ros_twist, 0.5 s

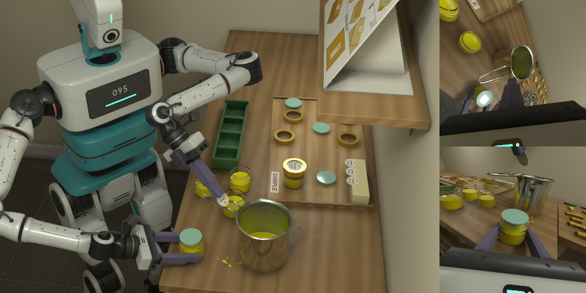R 511 -17 21, 32 88 -34, 94 -34 0, 67. L 524 62 195, 65 24 -73, 68 25 69, 0. Base. Camera 1497 -656 1290, -63 47 -61, 61 80 -1

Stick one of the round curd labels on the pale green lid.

right_twist: {linear: {x: 0.000, y: 0.000, z: 0.000}, angular: {x: 0.00, y: 0.00, z: 0.00}}
right_gripper: {position: 0.054}
left_twist: {linear: {x: -0.041, y: -0.148, z: -0.136}, angular: {x: 0.00, y: -0.02, z: -0.17}}
left_gripper: {position: 0.000}
cmd_vel: {linear: {x: 0.000, y: 0.000}, angular: {z: 0.000}}
